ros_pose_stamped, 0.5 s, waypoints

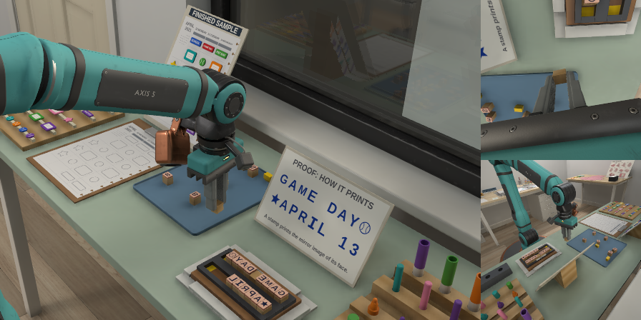R 508 -91 828, 0 1 -100, -99 11 0, 19. Camera -314 -647 1536, 72 44 -53, 53 -85 2
pose: {position: {x: 0.5083, y: -0.0914, z: 0.8280}, orientation: {x: -0.667, y: 0.745, z: 0.001, w: 0.004}}
gripper: {position: 0.0188}

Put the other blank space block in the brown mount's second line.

pose: {position: {x: 0.4050, y: -0.1763, z: 0.8162}, orientation: {x: -0.607, y: 0.795, z: 0.000, w: -0.001}}
gripper: {position: 0.0000}
